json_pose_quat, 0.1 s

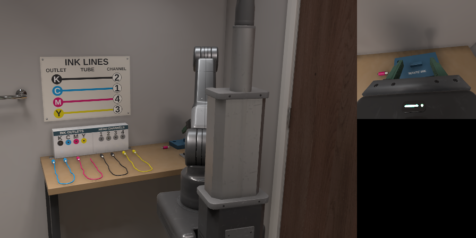R 787 -197 87, 82 13 -56, 16 -99 -1, 72. Base. Camera -938 379 569, 93 -28 -23, -28 -96 2
{"arm": {"position": [0.787, -0.197, 0.087], "rotation": [0.041, -0.881, -0.066, -0.466], "gripper": 0.072}, "base": [0.000, 0.000, 0.000]}

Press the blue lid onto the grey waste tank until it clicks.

{"arm": {"position": [0.796, -0.194, 0.080], "rotation": [0.056, -0.870, -0.099, -0.480]}}
